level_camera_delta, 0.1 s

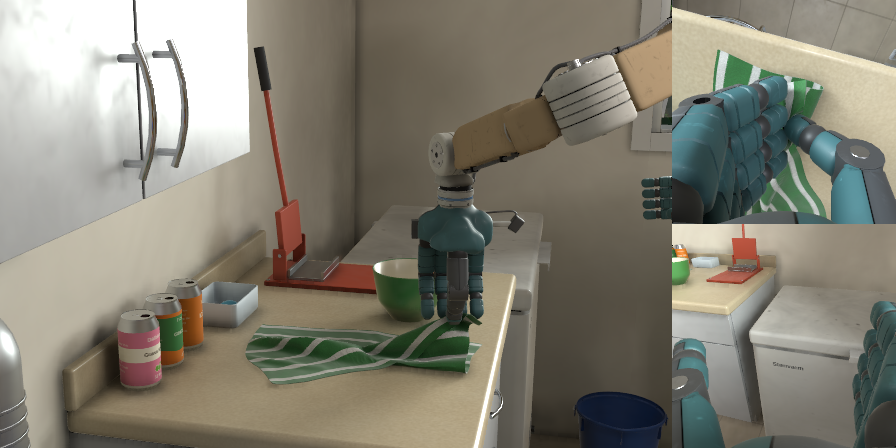R 823 484 2231, -99 13 2, 2 2 100, 156, tips 0 -96 181, 43 93 184, 14 93 184, -14 93 184, -43 93 184. L 202 500 1490, 1 100 1, 1 0 -100, 0, tips 0 14 181, 43 -7 184, 14 -7 184, -14 -7 184, -43 -7 184. Camera 1521, 0 23 97, 100 0 0

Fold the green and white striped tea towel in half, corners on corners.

R500500500500500500500 L502508508500500500500t500496499i500502499m500502499r500502499l500502499
